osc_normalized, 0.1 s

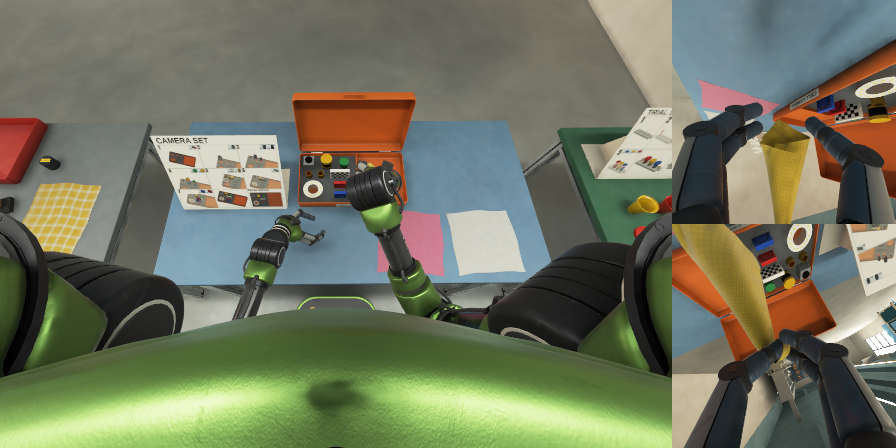R 488 -84 346, 72 22 -66, 3 94 35, 0, tips 0 -4 146, 12 3 147, -12 6 148. L 398 70 137, 33 -63 -70, 90 44 2, 46, tips 0 32 145, 12 -31 147, -12 -31 147. Base. Head 0 69. Camera 88 0 953, 36 0 -93, 0 -100 0

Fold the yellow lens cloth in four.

[-0.005, 0.006, 0.001, -0.045, 0.011, 0.040, 1.00, 0.000, 0.000, 0.000, 0.000, 0.000, 0.000, 0.000, 0.000, 0.000, -0.002, -0.021, -0.004, -0.022, -0.013, 0.014, 0.27, 0.000, 0.000, 0.000, 0.000, 0.000, 0.000, 0.000, 0.000, 0.000, 0.000, 0.000, 0.000, 0.000, 0.000]
